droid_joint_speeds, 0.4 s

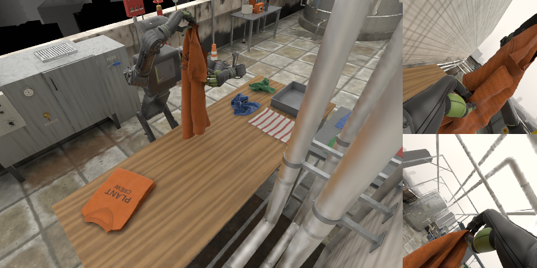R joints 111 19 -30 41 132 -77 -56, 495 -81 780, 20 89 -40, -29 45 85, 0, tips 16 45 122, 22 61 126, 4 60 125, -13 54 121, -28 56 109. L joints 79 19 -47 58 140 -80 19, 500 -5 487, -79 -60 -10, -60 80 -7, 0, tips 15 -39 125, 21 -51 126, 5 -50 126, -12 -47 122, -28 -49 109. Torso joints 460. Base. Camera 1318 -796 1113, -54 49 -68, 70 72 -4

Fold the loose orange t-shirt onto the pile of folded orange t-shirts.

[0.00, 0.00, 0.00, 0.00, 0.00, 0.00, 0.00, 1.00, 0.000, 0.000, 0.000, 0.000, 0.000, 0.000, 0.000, 0.000, 0.000, 0.000, 0.000, 0.000, 0.000, 0.000, 0.000, -0.09, 0.34, 0.13, 0.52, -0.12, 0.43, 0.12, 1.00, 0.000, 0.000, 0.000, 0.000, 0.000, 0.000, 0.000, 0.000, 0.000, 0.000, 0.000, 0.000, 0.000, 0.000, 0.000, 0.000, 0.000, 0.000, 0.000]
